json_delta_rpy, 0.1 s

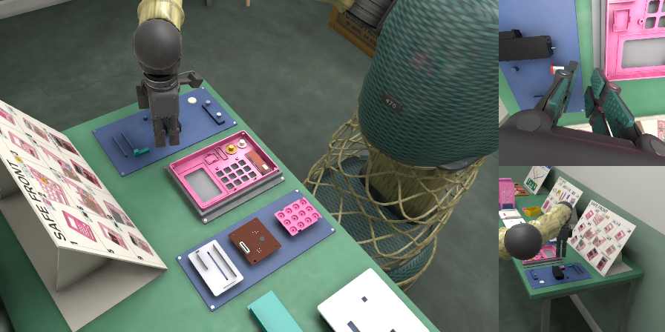R 714 -203 75, 0 0 -100, 39 92 0, 21. Camera 1017 394 799, -43 -46 -78, -79 60 8

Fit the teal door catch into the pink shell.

{"arm": {"position": {"x": 11.4, "y": -11.1, "z": -1.3}, "rotation": {"roll": 0.2, "pitch": 0.2, "yaw": 4.9}}}
